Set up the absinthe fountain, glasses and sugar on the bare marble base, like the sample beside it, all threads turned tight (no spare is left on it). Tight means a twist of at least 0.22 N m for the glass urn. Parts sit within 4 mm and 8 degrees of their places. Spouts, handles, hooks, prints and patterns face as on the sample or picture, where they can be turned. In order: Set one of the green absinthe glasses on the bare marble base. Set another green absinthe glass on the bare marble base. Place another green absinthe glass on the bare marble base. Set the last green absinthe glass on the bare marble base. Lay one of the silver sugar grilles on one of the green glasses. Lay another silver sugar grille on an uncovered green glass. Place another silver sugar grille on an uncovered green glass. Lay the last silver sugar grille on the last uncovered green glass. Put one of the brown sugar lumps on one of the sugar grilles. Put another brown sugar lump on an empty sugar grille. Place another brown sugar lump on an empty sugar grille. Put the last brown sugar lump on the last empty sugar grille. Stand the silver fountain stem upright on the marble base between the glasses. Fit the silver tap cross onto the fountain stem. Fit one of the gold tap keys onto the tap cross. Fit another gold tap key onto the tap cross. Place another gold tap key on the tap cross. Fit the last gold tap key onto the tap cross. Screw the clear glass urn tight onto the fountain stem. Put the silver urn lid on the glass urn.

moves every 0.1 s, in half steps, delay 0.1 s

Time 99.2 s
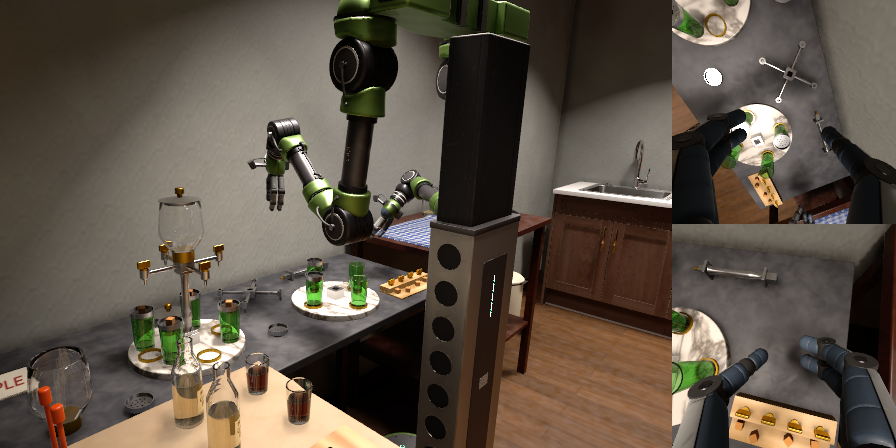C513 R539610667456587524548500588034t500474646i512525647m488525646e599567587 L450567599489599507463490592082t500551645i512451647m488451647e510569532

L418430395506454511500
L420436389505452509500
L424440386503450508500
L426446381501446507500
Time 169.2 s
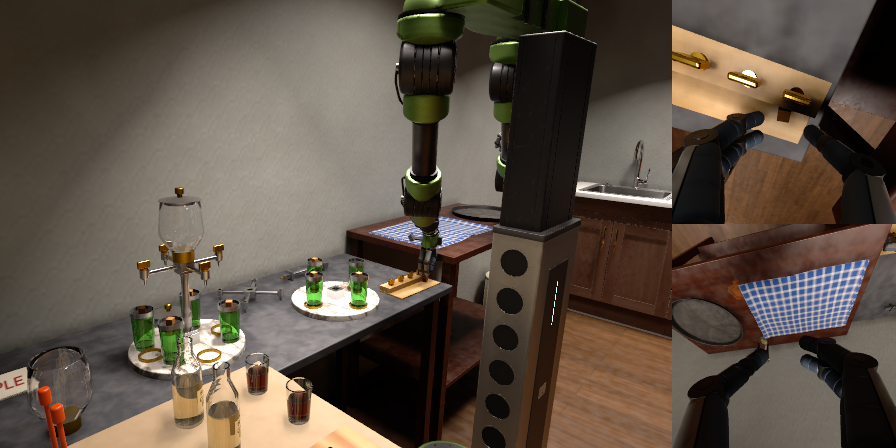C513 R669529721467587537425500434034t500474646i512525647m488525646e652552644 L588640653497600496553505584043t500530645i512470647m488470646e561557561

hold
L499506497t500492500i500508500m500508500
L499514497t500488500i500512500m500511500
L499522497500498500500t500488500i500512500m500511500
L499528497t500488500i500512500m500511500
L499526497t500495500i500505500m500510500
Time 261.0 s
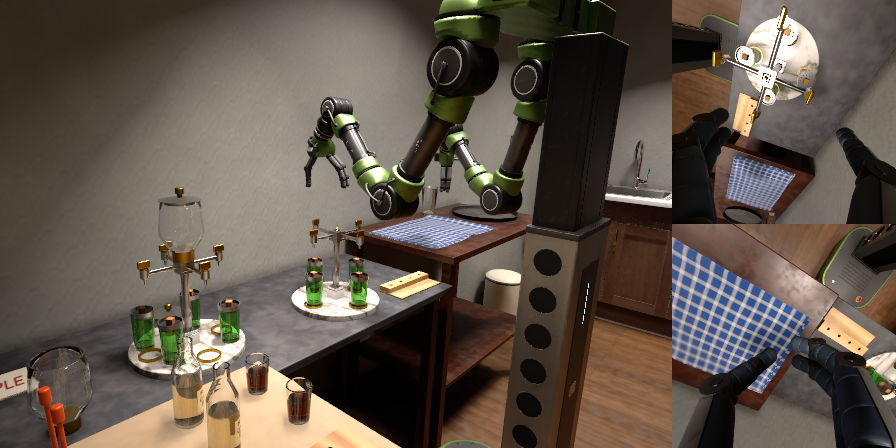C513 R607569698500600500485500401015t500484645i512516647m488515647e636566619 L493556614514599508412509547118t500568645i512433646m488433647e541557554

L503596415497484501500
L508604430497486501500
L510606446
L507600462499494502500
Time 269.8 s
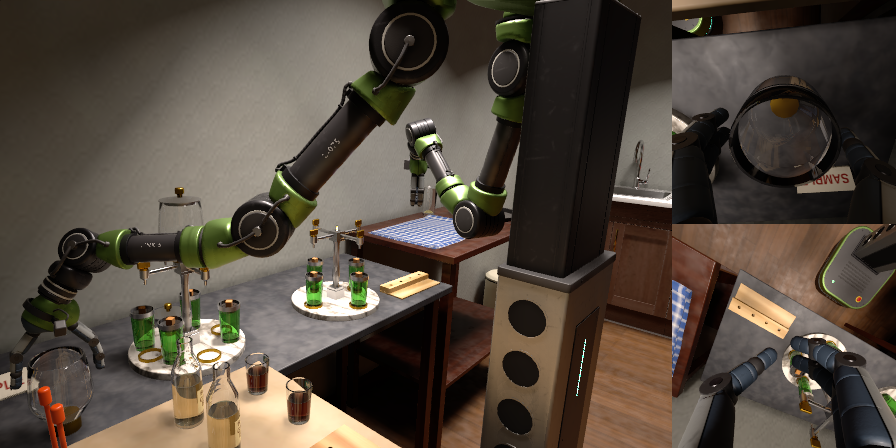C513 R567569622500600500484500401015t500484645i512516647m488515647e596566544 L373622444500600500419500441118t500568645i512433646m488433647e471549448

hold
hold
hold
Lt500496500i500505500m500503499
Lt500495500i500506500m500504499
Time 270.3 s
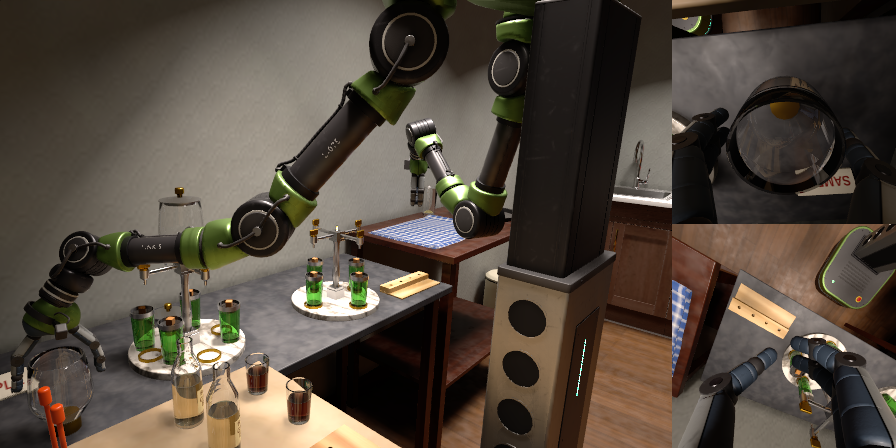C513 R568569622500600500484500401015t500484645i512516647m488515647e596566544 L373623444500600500419500441118t500568645i512433646m488433647e471549448

Lt500495500i500505500m500504500
Lt500495500i500505500m500505500
Lt500495500i500505500m500506500
Lt500495500i500505500
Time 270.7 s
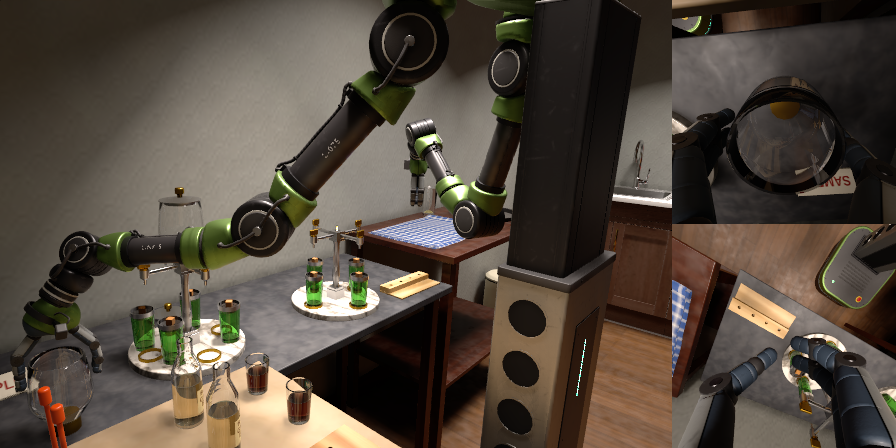C513 R568569622500600500484500401015t500484645i512516647m488515647e596566544 L373623444500600500419500441104t500561646i512440646m488439647e471549448

Lt500495500i500506500m500505500
Lt500495500i500506500m500506500
Lt500501500i500506500m500506500
Lt500501500i500501500m500506500
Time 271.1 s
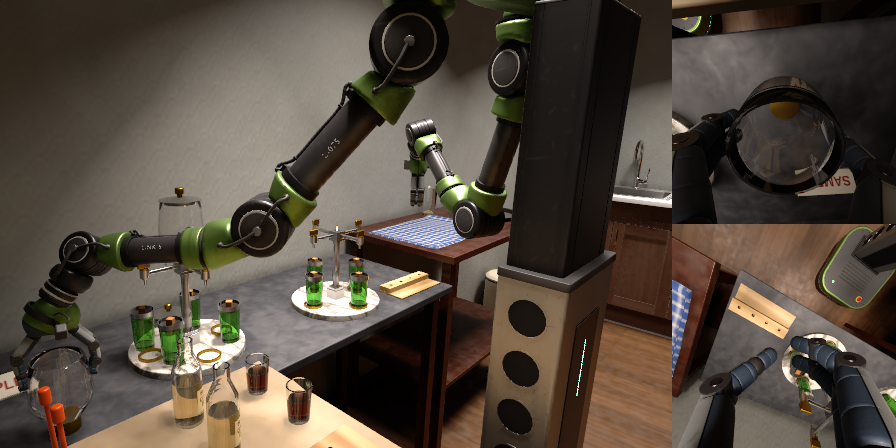C513 R567569622500600500484500401015t500484645i512516647m488515647e596566544 L373623444500600500419500441094t500557645i512446646m488446646e471549448

Lt500494501i500504501m500504501
Lt500481501i500512501m500510501
Lt500470499i500520500m500518500
Lt500469498i500523500m500522500
L503496499t500470498i500524499m500523499
L503494499
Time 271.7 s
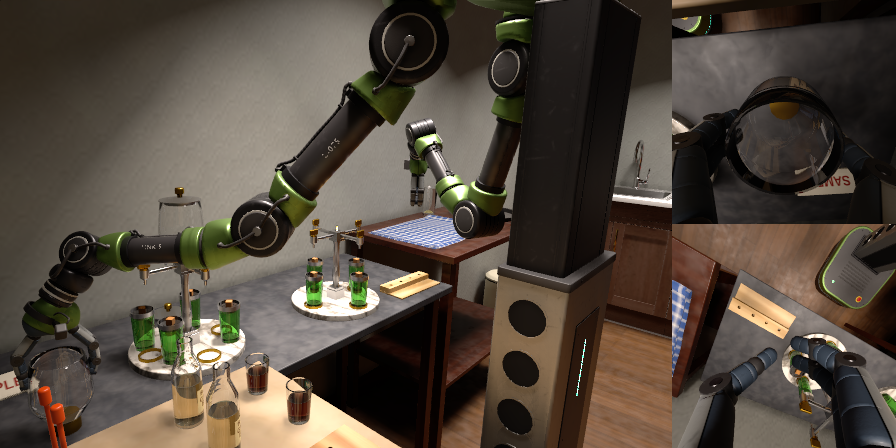C513 R567569622500600500484500401015t500484645i512516647m488515647e596566544 L373623444500600500419500441091t500555645i512447647m488447647e471549448

L502490501
L502482501
L502476501
L503474499
L504476500
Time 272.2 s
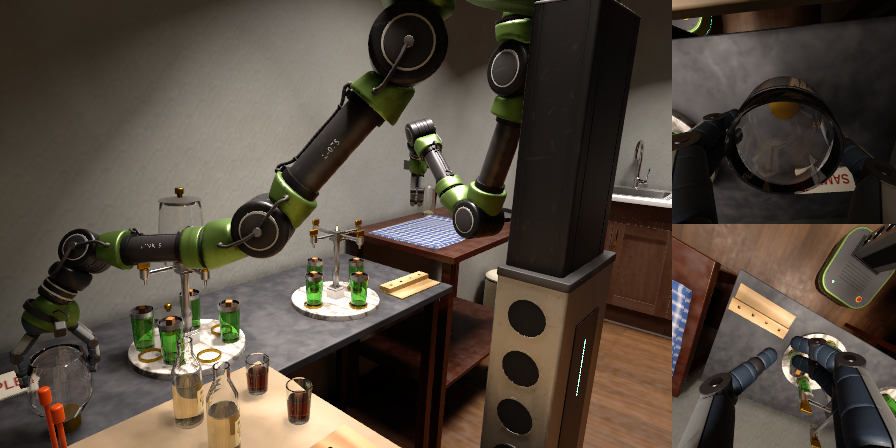C513 R567569622500600500484500401015t500484645i512516647m488515647e596566544 L373622444500600500419500441091t500555645i512447647m488447647e472549448

L504480500
hold
hold
hold
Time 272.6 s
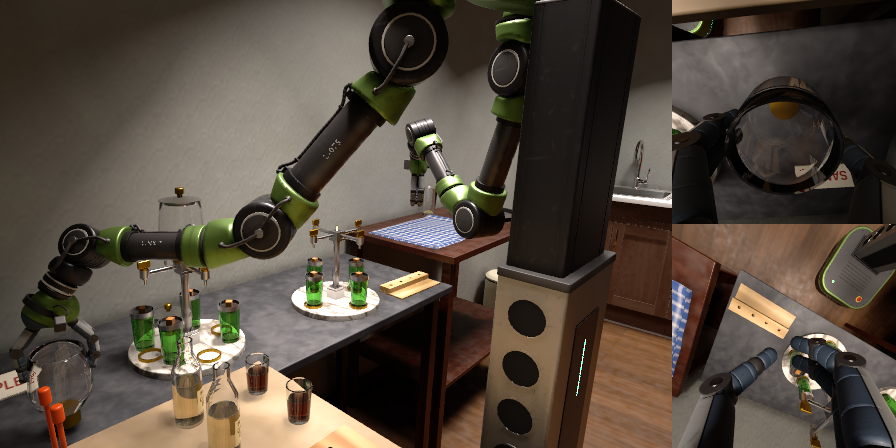C513 R567569622500600500484500401015t500484645i512516647m488515647e596566544 L373619444500600500419500441091t500555645i512447647m488447647e472550448

hold
hold
L503492499
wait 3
R504498500
R504490500e499490502 L503484499e497488501
R504474500e499474502 L504468500e497472501
R504454500e498456504 L504448502e497456501
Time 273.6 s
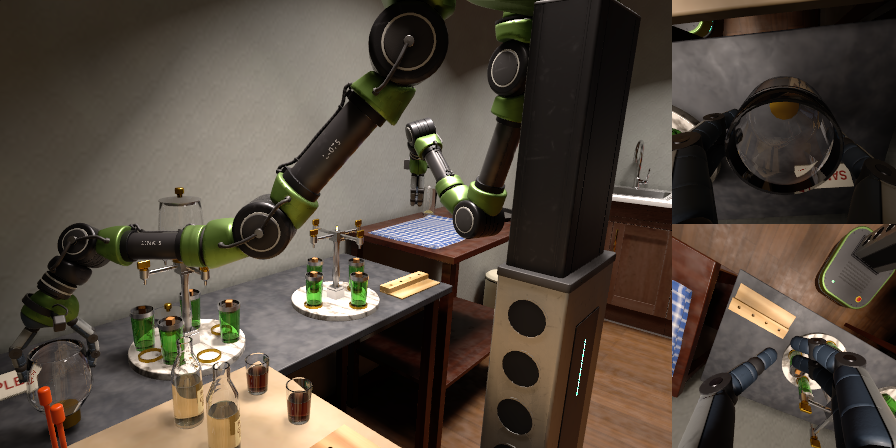C513 R567569622500600500484500401015t500484645i512516647m488515647e596566544 L373619444500600500419500441091t500555645i512447647m488447647e472550448

R504438500e495446507 L504432502e499446502
R504434500e495442507 L504428502e499444502
R504438500e495442507 L503430499e497442501
R504442500e498442504 L504436500e497442501
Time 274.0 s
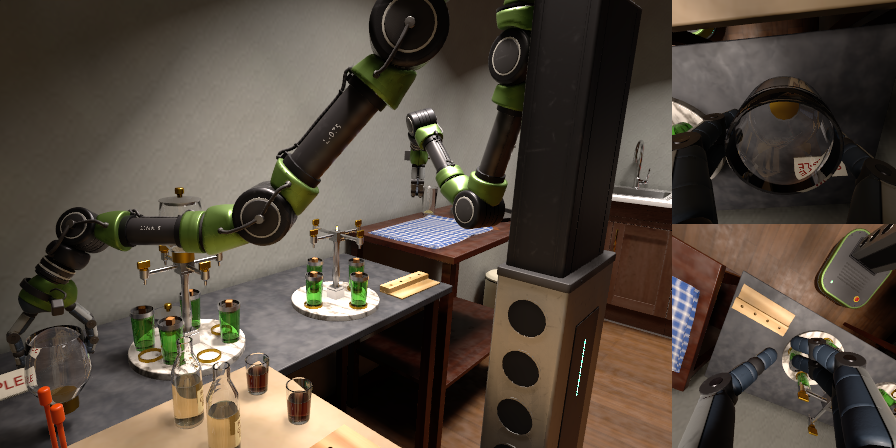C513 R567562622500600500484500401015t500484645i512516647m488515647e596558545 L373612444500600500419500441091t500555645i512447647m488447647e473543448

R504450502e501444498 L503446499e496440500
R502466501e502454494 L503460499e496448500
hold
L504488500
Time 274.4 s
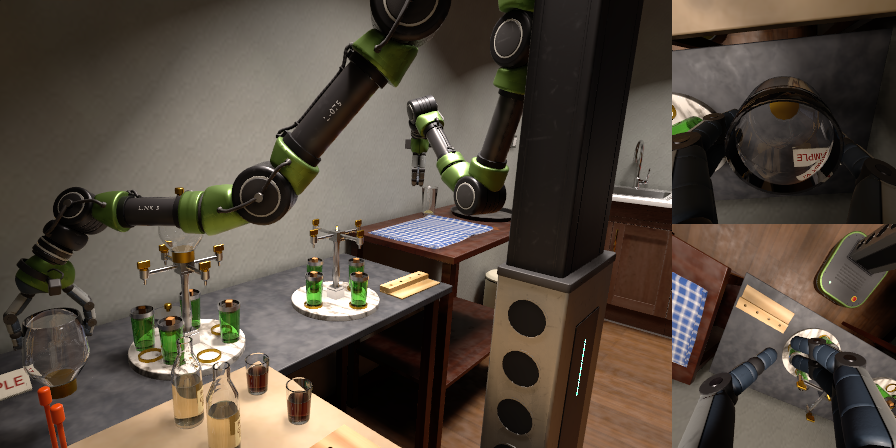C513 R567552622500600500484500401015t500484645i512516647m488515647e596550544 L373602444500600500419500441091t500555645i512447647m488447647e472534448

R504498500
hold
hold
L501488507
L498482516500502500500
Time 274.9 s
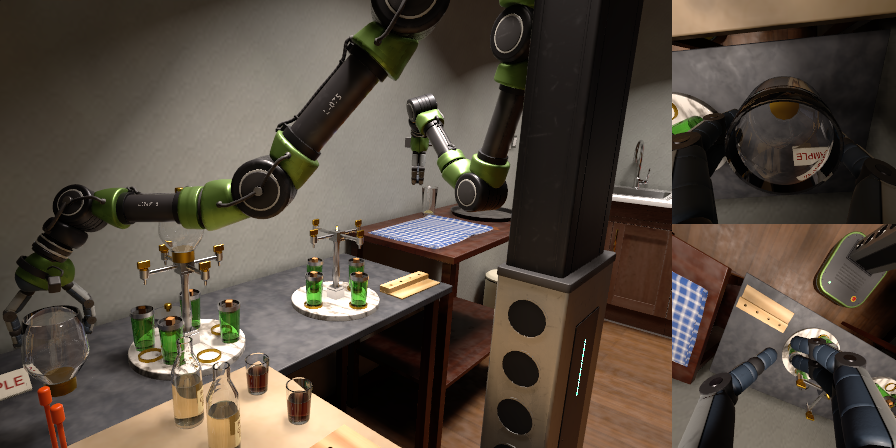C513 R567552622500600500484500401015t500484645i512516647m488515647e596548544 L373602444500600500419500441091t500555645i512447647m488447647e472532448

L492470536501504503500
L488458556
L483448573503506503500
L479440587503506503500
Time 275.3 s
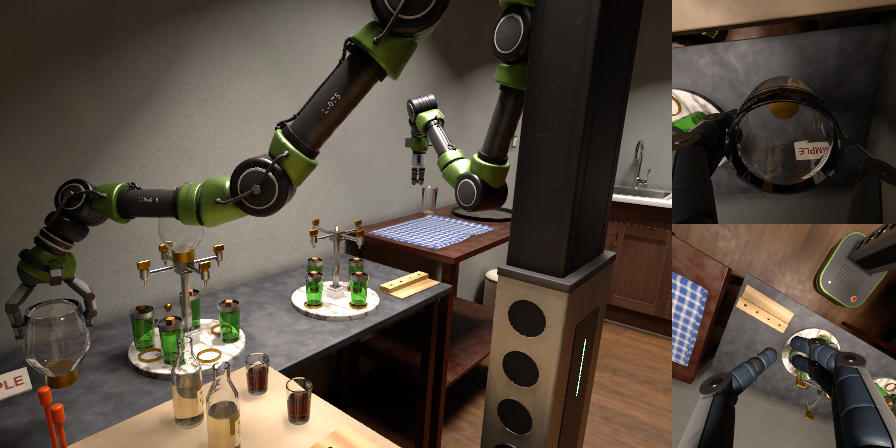C513 R567551622500600500484500401015t500484645i512516647m488515647e596548544 L371599449500600500418500442091t500555645i512447647m488447647e472531449

L478436595503508503500
L478432601503508503500
L482432607503508503500
L486428613502508505500
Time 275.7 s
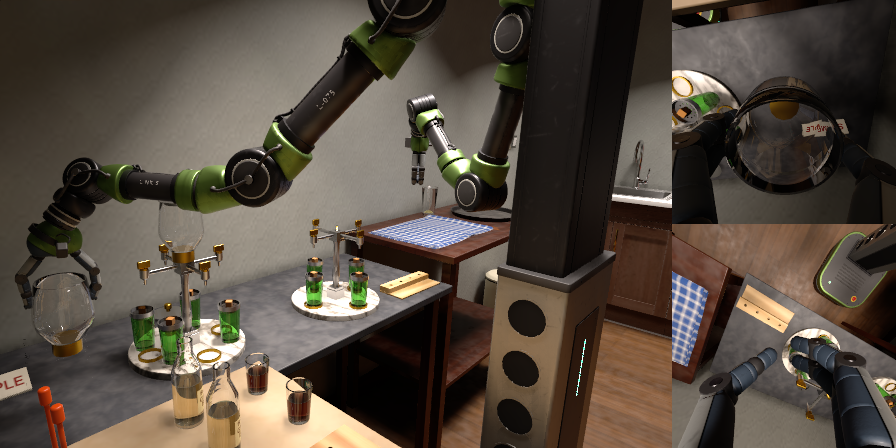C513 R567552622500600500484500401015t500484645i512516647m488515647e596548544 L367590463498600502416499445091t500555645i512447647m488447647e468528455

L491424620504508506500
L495420626505508504500
L501420628505508504500
L507420630505508504500
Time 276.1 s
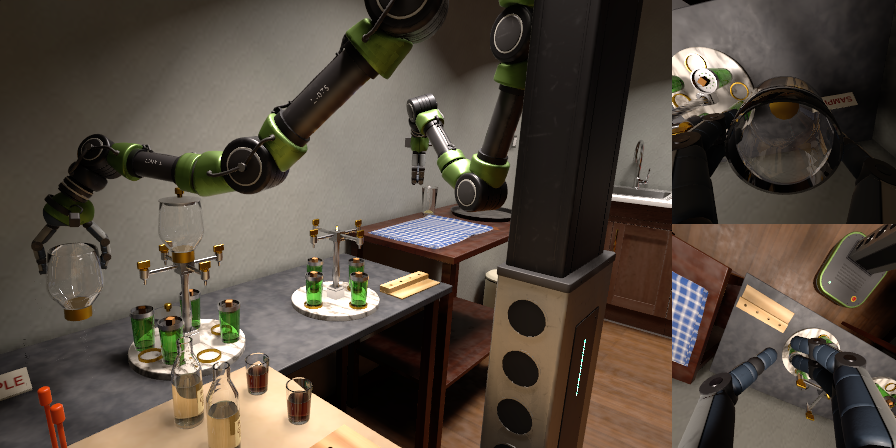C513 R567552622500600500484500401015t500484645i512516647m488515647e596548544 L365579482496600503414498449091t500555645i512447647m488447647e466523463

L513420631505508504500
L519420631505508504500
L524420629506508502500
L531424628504508502500
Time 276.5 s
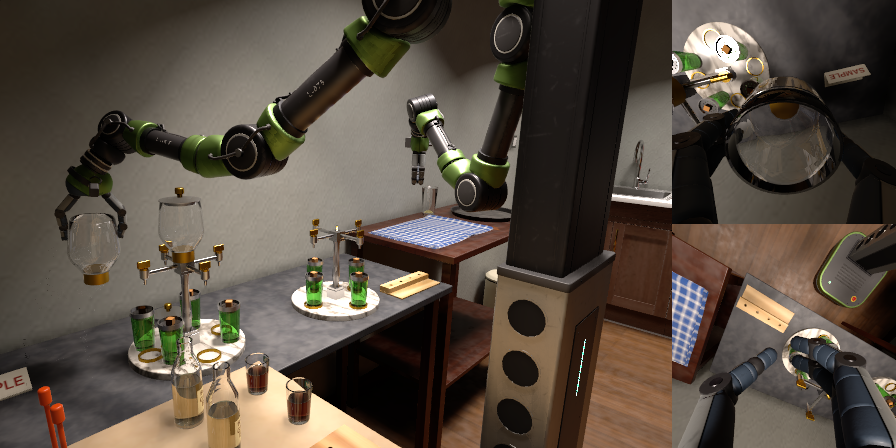C513 R567552622500600500484500401015t500484645i512516647m488515647e596548544 L366567503494600506412497453091t500555645i512447647m488447647e464518473

L539426626504508502500
L545428627504508502500
L554430626504508502500
L561432625504506502500
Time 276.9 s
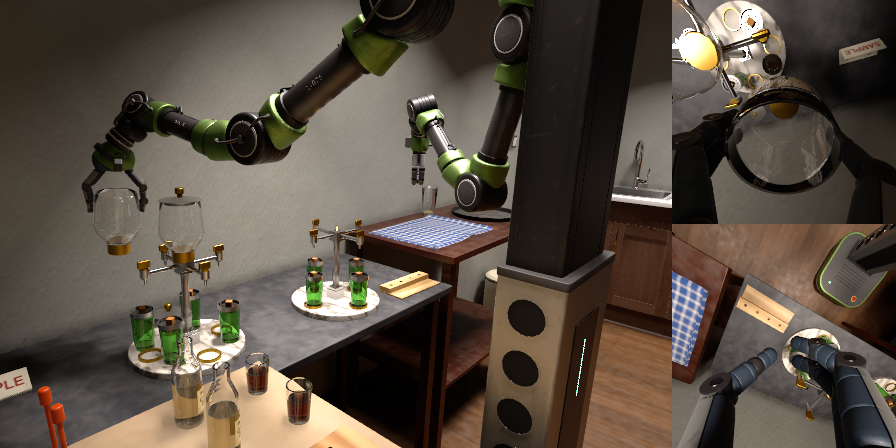C513 R567552622500600500484500401015t500484645i512516647m488515647e596548544 L371556524493599508410497457091t500555645i512447647m488447647e464513482

L571438622504506502500
L577444618
L587454614500504500500
L596464607498502499500
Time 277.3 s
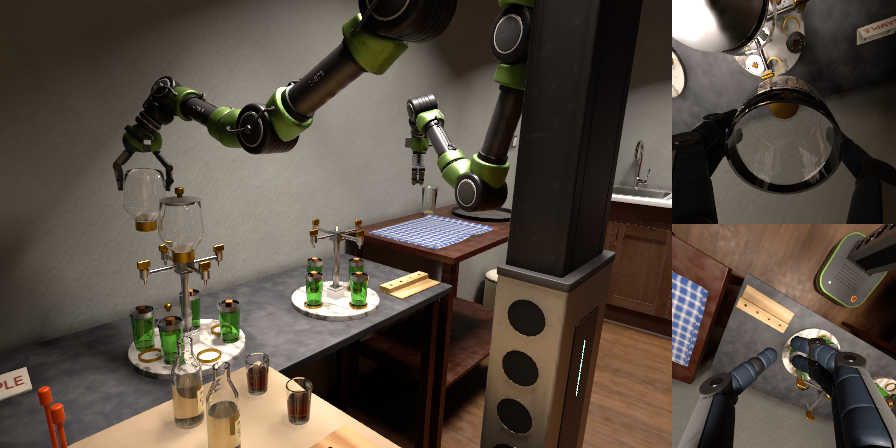C513 R568552623500600500484500401015t500484645i512516647m488515647e596548544 L379548541493599510409497459091t500555645i512447647m488447647e468509492

L606478600497500497500
L614492591496496494500
L622510583497492492500
L626520576496490490500
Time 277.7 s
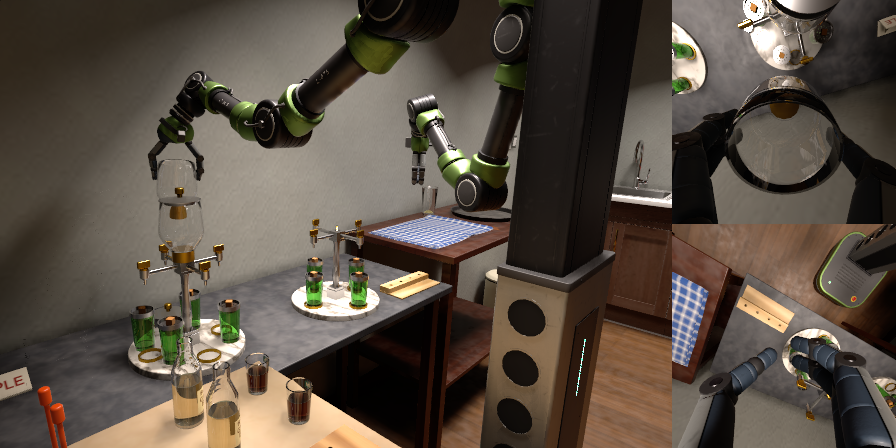C513 R568552623500600500484500401015t500484645i512516647m488515647e596548544 L396543561494599508408498460091t500555645i512447647m488447647e474507501

L629526571496488488500
L630526569497488486500
L630520569497488486500
L631512570496490488500
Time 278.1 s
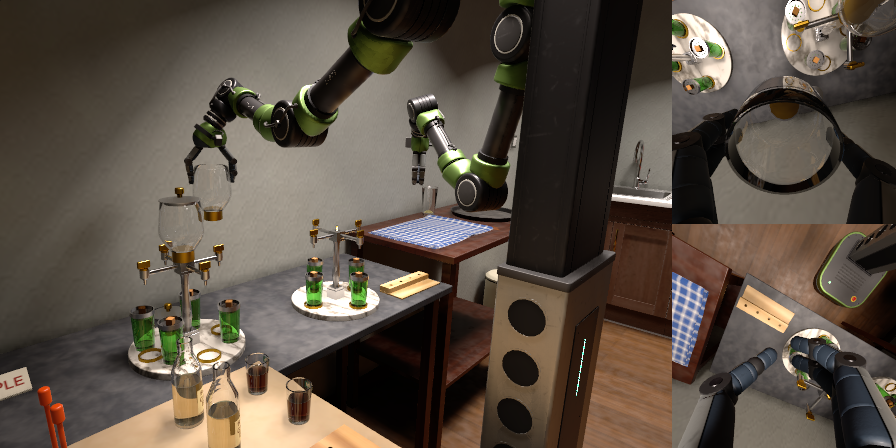C513 R568552623500600500484500401015t500484645i512516647m488515647e596548544 L416547573499600506411502454091t500555645i512447647m488447647e483507508

L631504570498492488500
L633500570499494491500
L635498567
L636498563498500495500
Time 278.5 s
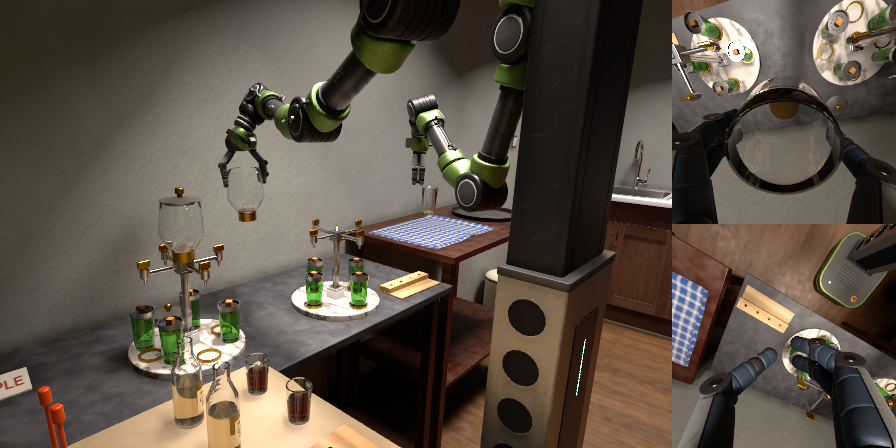C513 R568552623500600500484500401015t500484645i512516647m488515647e596548544 L434550583505600505414507450091t500555645i512447647m488447647e491504515

L639496557
L639498551496502498500
L639500545497504501500
L635502539497504503500
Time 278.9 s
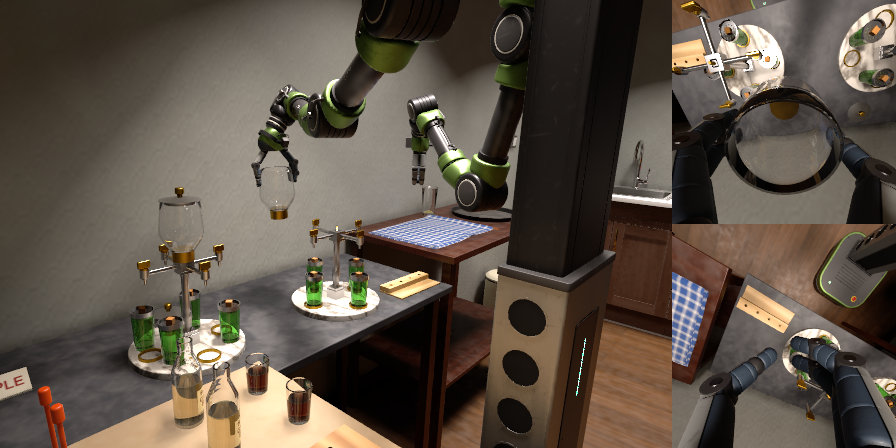C513 R568552623500600500484500401015t500484645i512516647m488515647e596548544 L456550594507600504414508449091t500555645i512447647m488447647e501502521

L632504531498504506500
L626504524498506506500
L622506518498506506500
L618506514498506506500
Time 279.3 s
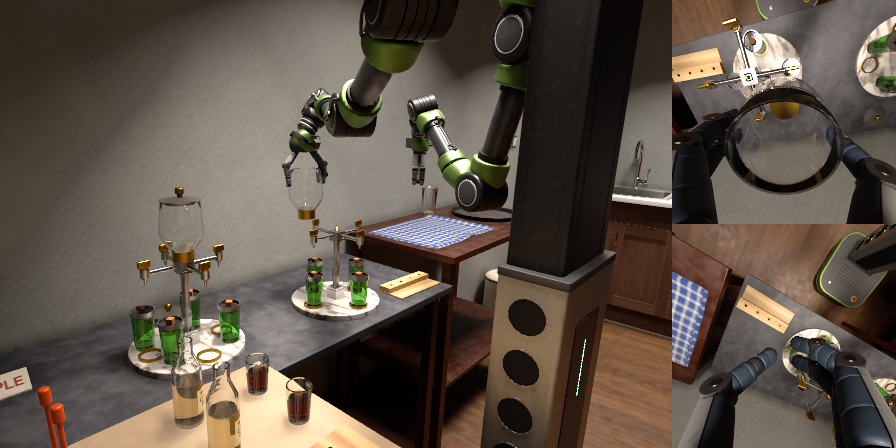C513 R568552623500600500484500401015t500484645i512516647m488515647e596548544 L480551602504600501413505451091t500555645i512447647m488447647e512502525

L606508511498506506500
L590508507
L566508502499504502500
L544506499
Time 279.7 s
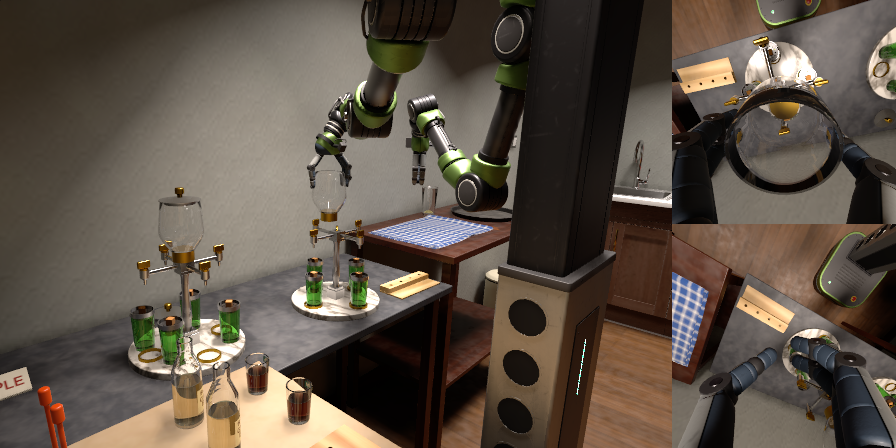C513 R568552623500600500484500401015t500484645i512516647m488515647e596548544 L498553604501600500411501454091t500555645i512447647m488447647e521502526

L523504497
hold
hold
hold
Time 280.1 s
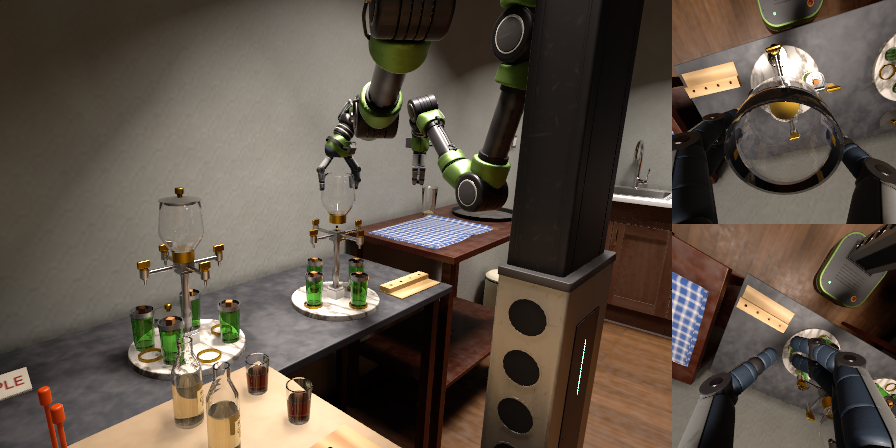C513 R568552623500600500484500401015t500484645i512516647m488515647e596548544 L503555605501600500411501455091t500555645i512447647m488447647e524502526

L502494496499500502500
hold
L500494496
L499498493
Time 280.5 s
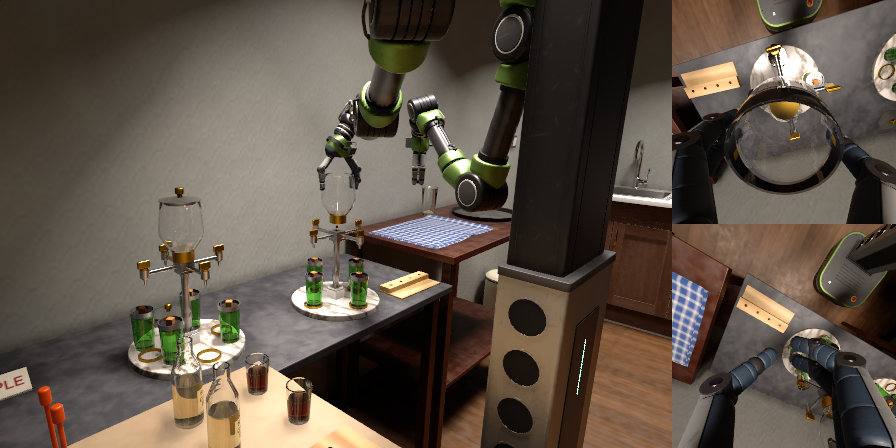C513 R568552623500600500484500401015t500484645i512516647m488515647e596548544 L503555605500600499411500455091t500555645i512447647m488447647e525501526

L499500493502500501500
L498502490
L499504491501500503500
L499506491
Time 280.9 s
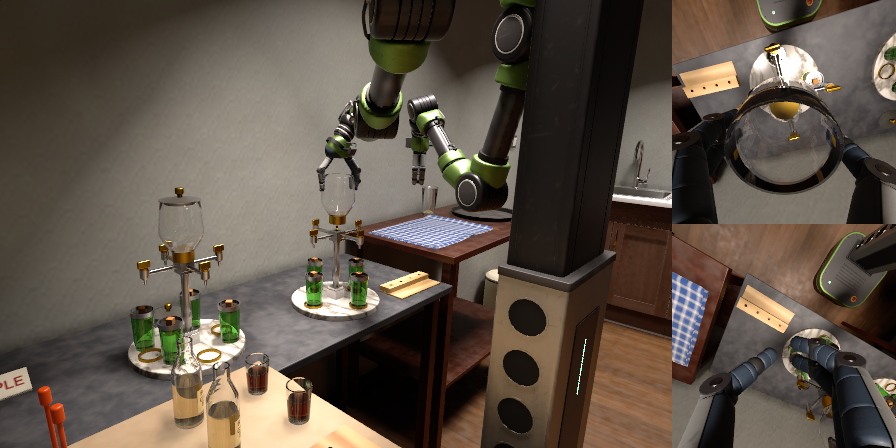C513 R568552623500600500484500401015t500484645i512516647m488515647e596548544 L503556605500600500411500455091t500555645i512447647m488447647e524502526

L500508494
L500508496
L502510496
L500508496
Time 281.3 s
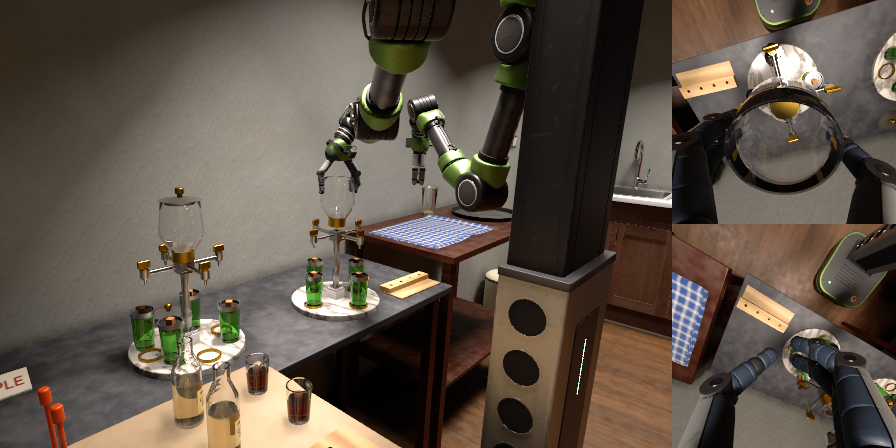C513 R568552623500600500484500401015t500484645i512516647m488515647e596548544 L503558604499600500411499455091t500555645i512447647m488447647e525503525

L500508496
L500508496
L500508494
hold
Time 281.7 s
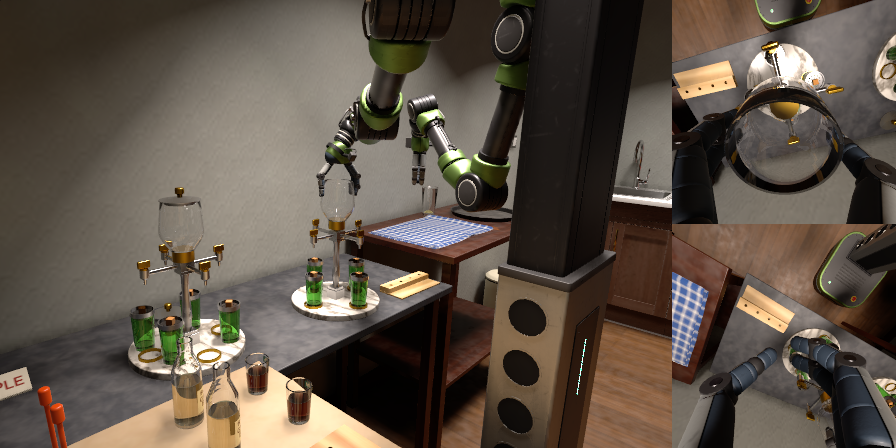C513 R568552623500600500484500401015t500484645i512516647m488515647e596548544 L503560604499600500411499455091t500555645i512447647m488447647e525503526

hold
hold
L500496496500538500500t500470498i500525499m500524499
L500498496500576500500
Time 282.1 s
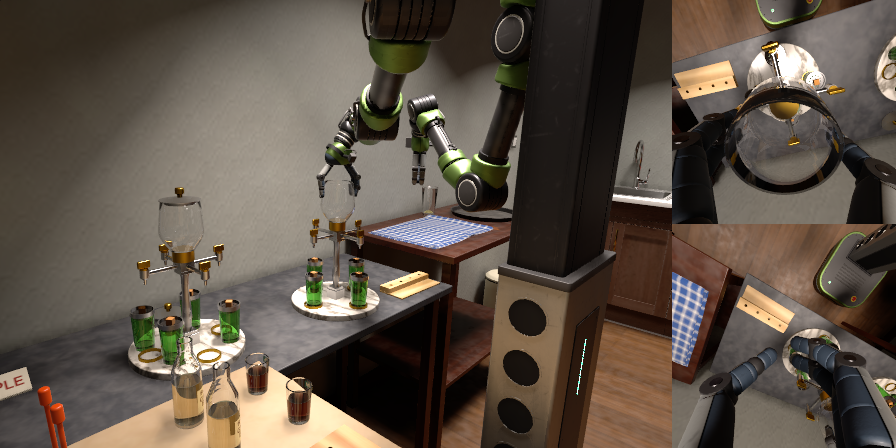C513 R568552623500600500484500401015t500484645i512516647m488515647e596548544 L503561604500600500410500455091t500555645i512447647m488447647e525503525

L502498494499608502500t500469498i500526499m500525499
L500496494499620502500
L500498494499622502500
L500498496499624502500
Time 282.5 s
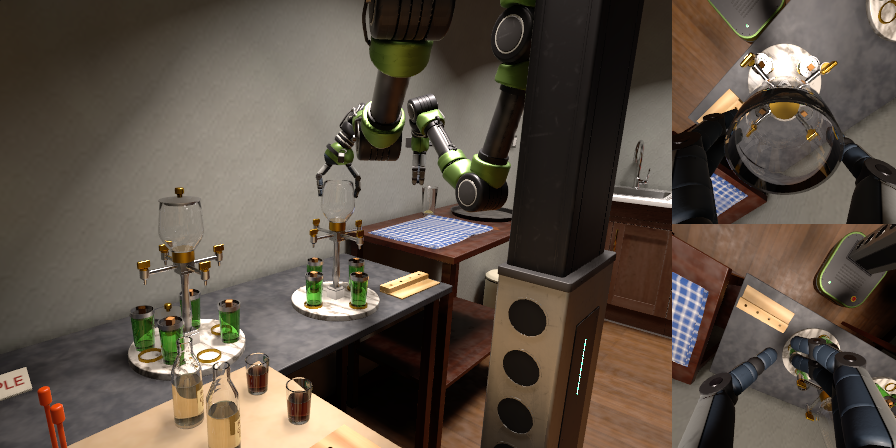C513 R568552623500600500484500401015t500484645i512516647m488515647e596548544 L503561604500600500400500510090t500555645i512447647m488447647e526514518

L500498496502624501500
L498498495502624501500
L498498495502624501500
L500496496502616501500
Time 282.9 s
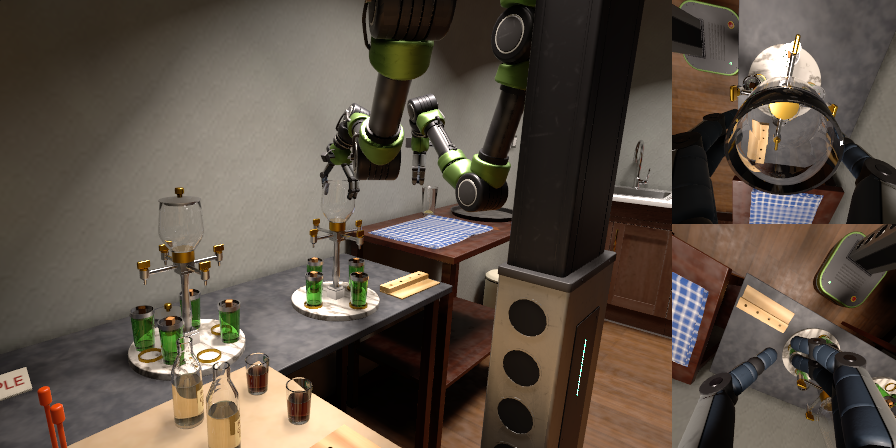C513 R568552623500600500484500401015t500484645i512516647m488515647e596548544 L503561604500600499429500570090t500555645i512447647m488447647e524525509

L499496497502584501500
L499496497502548501500
hold
hold
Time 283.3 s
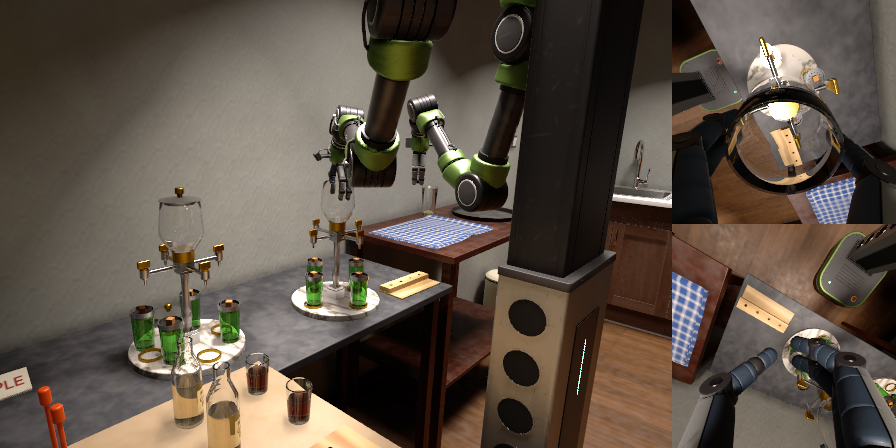C513 R568552623500600500484500401015t500484645i512516647m488515647e596548544 L503561604499600500466500594090t500555645i512447647m488447647e521528505

hold
hold
L502500496502496501500t500484500i500513500m500513500
L502500496502492501500t500499500i500500501m500500501
L501500498500490500500t500501500i500499500m500499500
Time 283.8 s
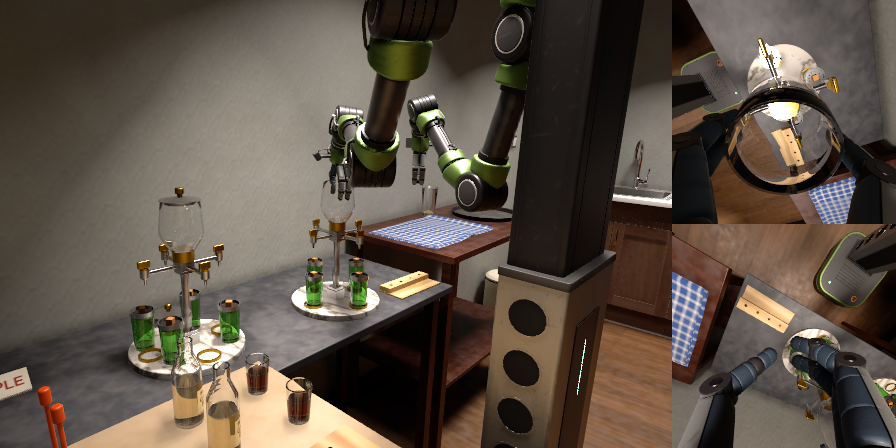C513 R568552623500600500484500401015t500484645i512516647m488515647e596548544 L503561604499600500467500595091t500555645i512447647m488447647e521528505

L499500497501482498500t500503500i500498500m500498500
L499500497501450498500t500503500i500498500m500498500
L500500496500414500500
L501498498502386501500
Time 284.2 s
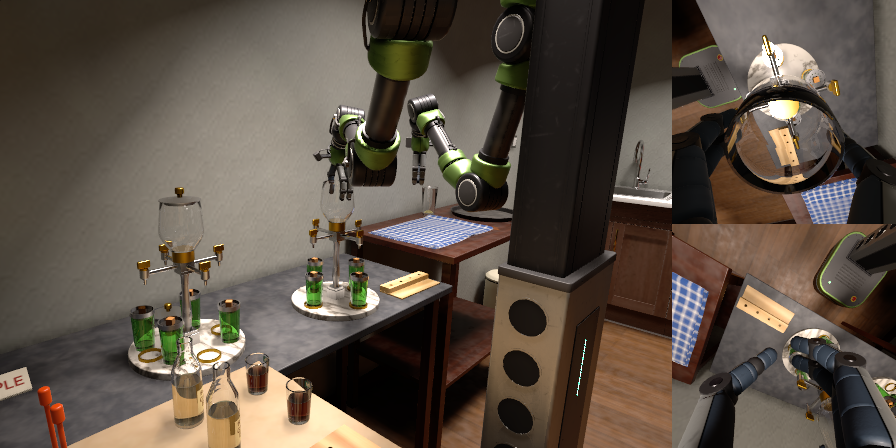C513 R568552623500600500484500401015t500484645i512516647m488515647e596548544 L503561604500600500457500590097t500558645i512444647m488444647e521528505

L501498498501372503500m500499500
L501496498501368503500
L499496497501366503500
L499496497501366503500
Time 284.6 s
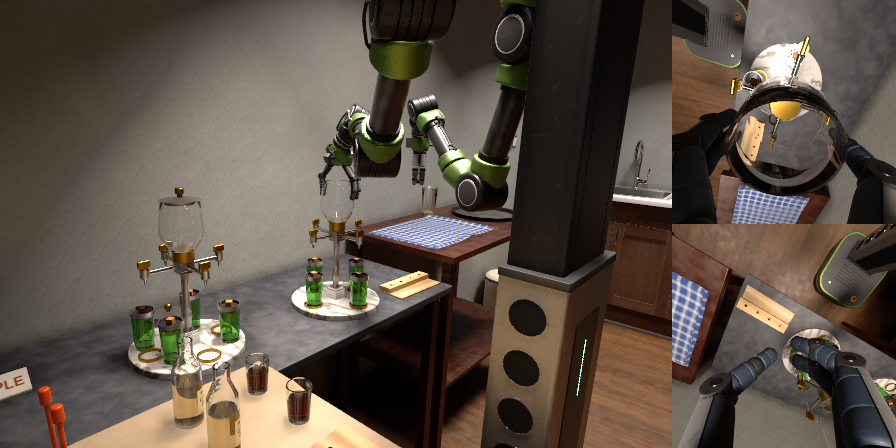C513 R568552623500600500484500401015t500484645i512516647m488515647e596548544 L503561604501600499411501546099t500559645i512443647m488443647e525522511

L499496497501366503500
L499496497499370502500
L499496497499378502500
L498496495499406502500
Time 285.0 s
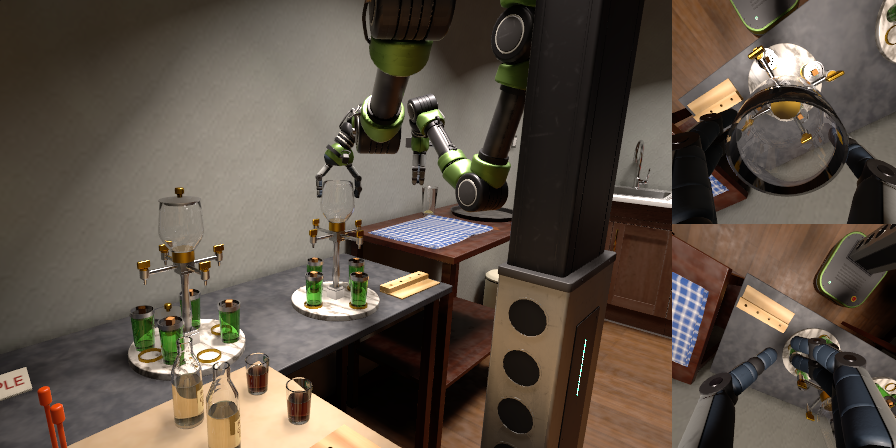C513 R568552623500600500484500401015t500484645i512516647m488515647e596548544 L503561605500600500401500483100t500559645i512443647m488443647e525508522

L499494493499444502500
L499496491t500498501
L501496492500492500500t500499501
Lt500499500
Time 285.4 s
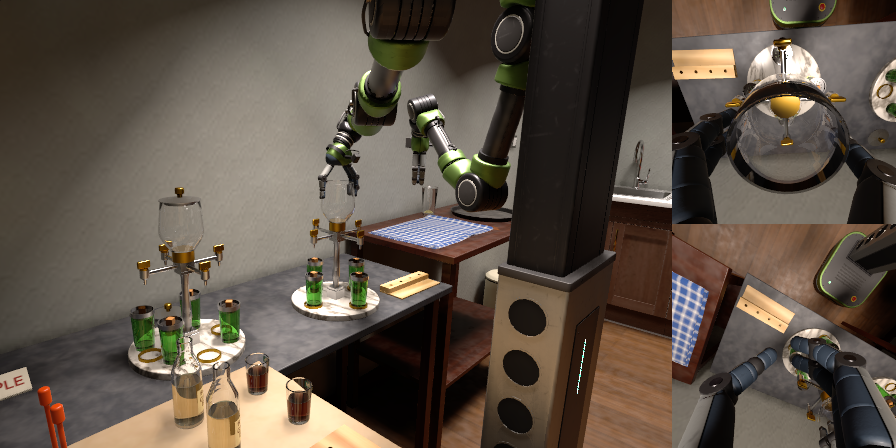C513 R568552623500600500484500401015t500484645i512516647m488515647e596548544 L503561605499600500421499438100t500560645i512443647m488443647e523494530

L500498494
hold
hold
L500498496501536498500i500505500m500505500
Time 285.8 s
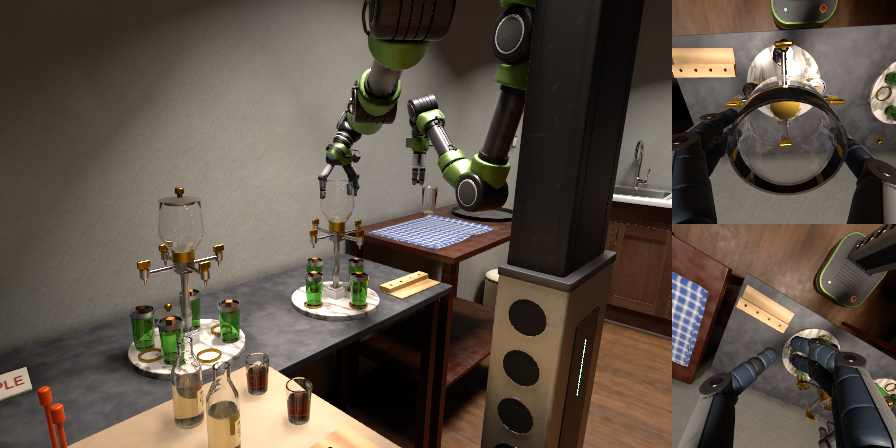C513 R568552623500600500484500401015t500484645i512516647m488515647e596548544 L503561605500600499422499438099t500559645i512443647m488443647e523494530

L500498494501572498500
L501500492500604500500i500505500
L499498491500622500500t500491501i500505500m500504500
L499496493500632500500t500476501i500515501m500515501
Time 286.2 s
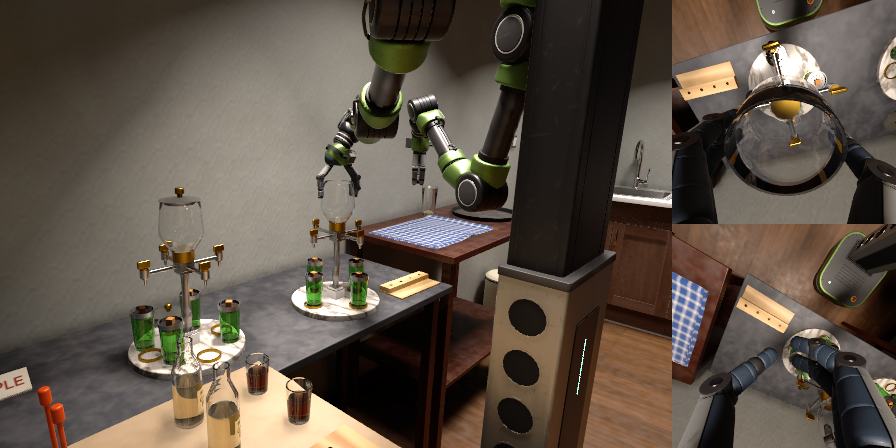C513 R568552623500600500484500401015t500484645i512516647m488515647e596548544 L503561605501600500407501463096t500559645i512446647m488447647e525504525

L499496493500638500500t500463497i500526499m500525499
L498498495502638501500t500461496i500530498m500529498
L498498495502638501500t500461495i500532497m500531497
L498498495502638501500t500463495m500530497
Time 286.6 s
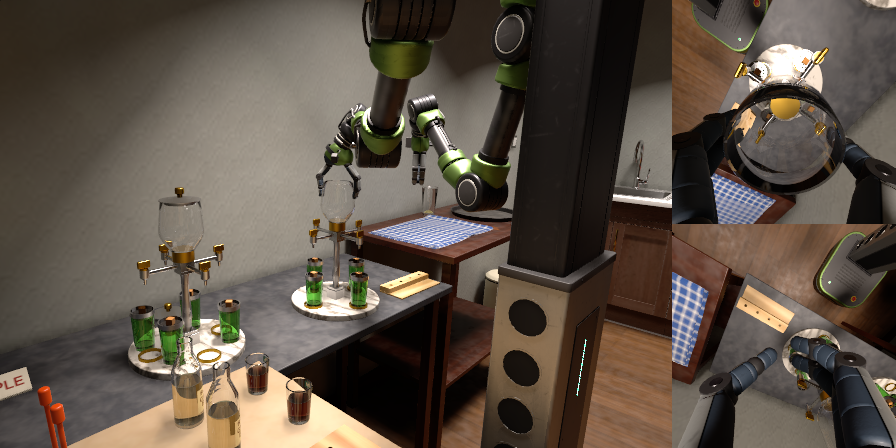C513 R568552623500600500484500401015t500484645i512516647m488515647e596548544 L503561605501600499403501526090t500555645i512447647m488448647e525520514

L500498496502638501500t500465496i500530497m500529497
L499498497502612501500t500467497i500529498m500528498
L497496497502572501500t500469497i500527498m500526498
Lt500471498i500526499m500524499
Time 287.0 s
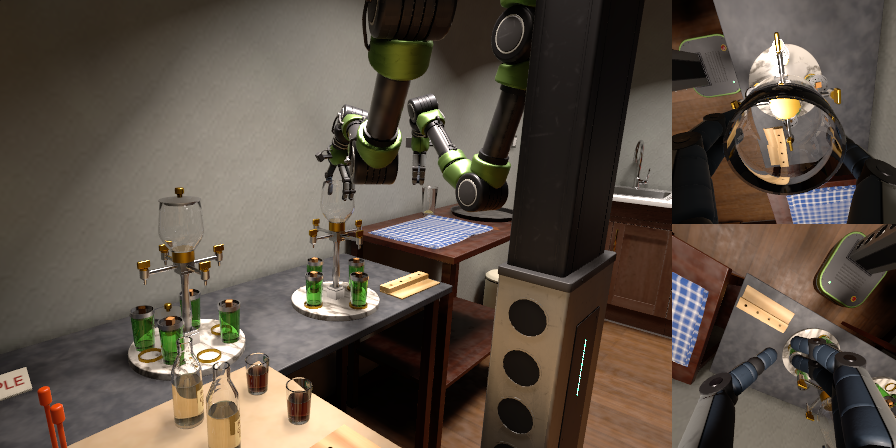C513 R568552623500600500484500401015t500484645i512516647m488515647e596548544 L503561604500600498448501585090t500555645i512447647m488448647e522527506

Lt500472499i500525499m500523499
Lt500473499i500524499
Lm500522499
Lt500481500i500517500m500516500
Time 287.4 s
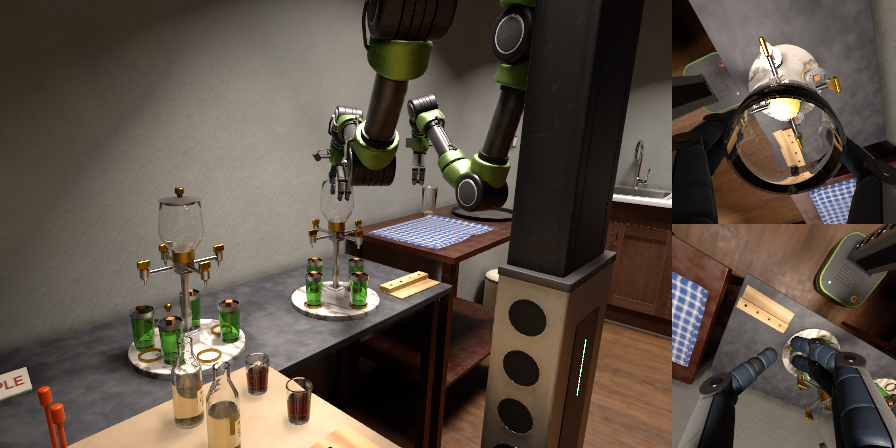C513 R568552623500600500484500401015t500484645i512516647m488515647e596548544 L503561604500600498468501595090t500555645i512447647m488448647e521527505

L500498496502496501500t500495500i500505500m500505500
L500498496503492499500t500501500i500499500m500499500
L502498496504488500500t500502500i500498500m500498500
L501498498504480500500t500503500i500497500m500497500
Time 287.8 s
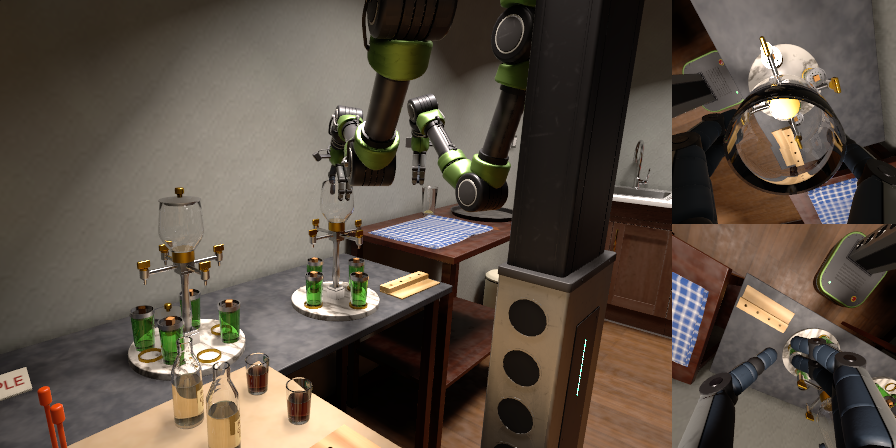C513 R568552623500600500484500401015t500484645i512516647m488515647e596548544 L503561604500600499466501594094t500557645i512445646m488446647e521527505

L502498496504454500500
L500498496502424501500t500502500i500498500m500498500
L500498496502402501500
L499498497501398503500
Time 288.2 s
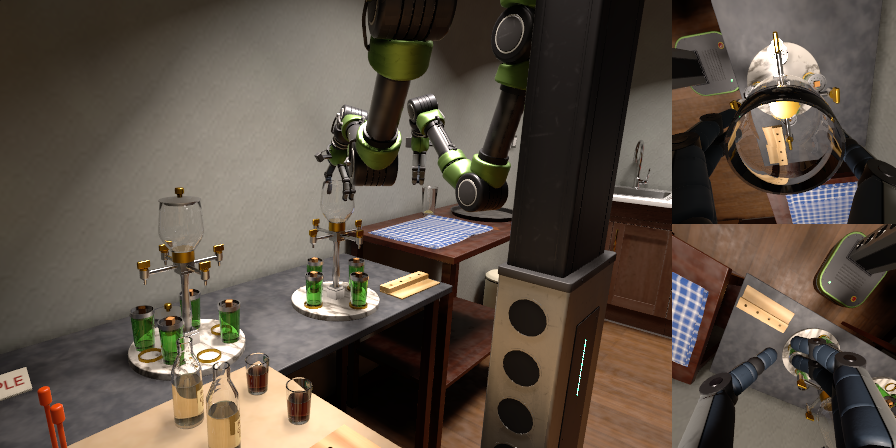C513 R568552623500600500484500401015t500484645i512516647m488515647e596548544 L503561604501600500442500581099t500559645i512443646m488443647e522527506

L500498500501426503500
L500496500501458503500t500499500
hold
L500498496500494500500
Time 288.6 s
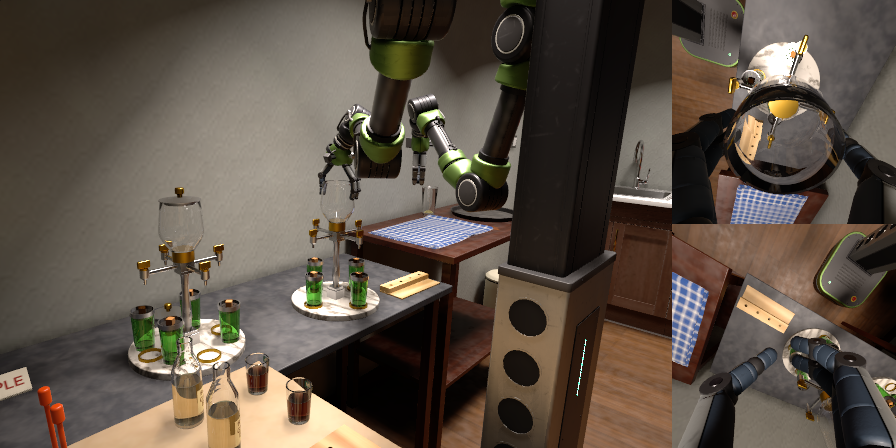C513 R568552623500600500484500401015t500484645i512516647m488515647e596548544 L503561605499600501415499553099t500559645i512443647m488443647e525524510

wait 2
Lt500497501i500501500m500501500
Lt500493501i500505500m500505500
hold
Lt500499500i500501500m500505500
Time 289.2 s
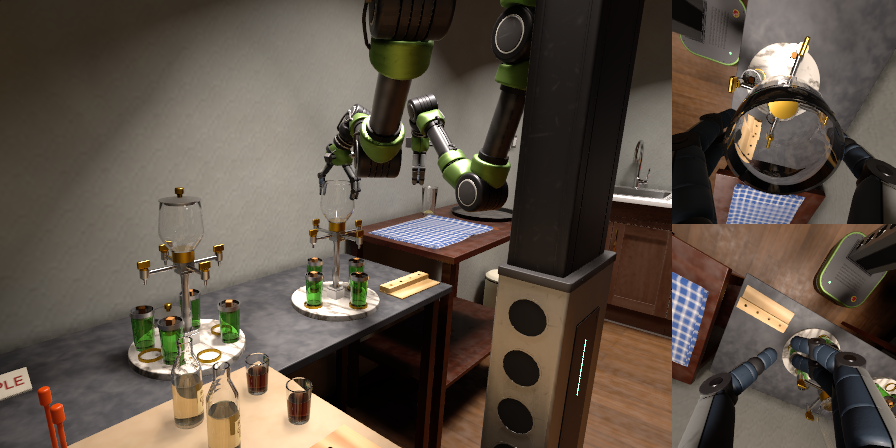C513 R568552623500600500484500401015t500484645i512516647m488515647e596548544 L503561605499600501414499552096t500557645i512444646m488444647e525523510

Lt500491501i500507501m500506501
Lt500476500i500518501m500517501
Lt500462496i500528499m500527499
L502498496500508500500t500461494i500530498m500529498
L502498496500518500500t500461494i500531498m500531498
